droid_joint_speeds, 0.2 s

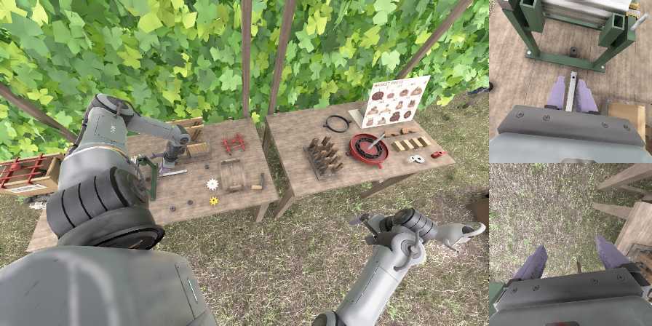R joints 39 -7 -8 63 -2 -102 12, 628 -132 223, 0 0 -100, 0 100 0, 94. L joints -1 82 -56 80 -69 -16 69, 39 664 91, -59 21 -78, 35 94 0, 25. Torso joints 638. Base. Head 57 60. Camera 196 56 904, 27 42 -87, 84 -54 0

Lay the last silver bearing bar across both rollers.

[-0.01, 0.00, 0.00, 0.01, 0.00, 0.00, 0.00, 0.00, 0.39, -0.63, 0.05, -0.87, -0.27, -0.33, -0.42, 0.70, 0.001, 0.000, 0.000, 0.00, 0.00, 0.00]
